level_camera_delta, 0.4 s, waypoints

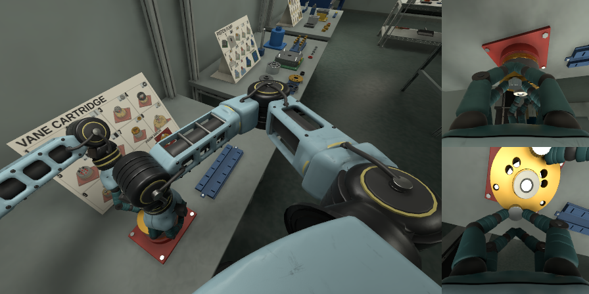R -122 460 140, 0 100 0, 20 0 98, 17, tips 19 -16 130, 19 17 130, -19 6 130, -19 -4 131. L -226 470 200, 32 88 -35, 73 0 68, 0, tips 19 3 130, 19 -6 130, -19 -17 131, -19 17 131. Base. Camera 574, 0 76 65, 100 0 0

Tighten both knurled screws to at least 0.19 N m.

R499500499500500500486t501523490i495464477m500467475r500534473 L504500504501535500500t500478485i500533474m500536478r500464478 B500500500
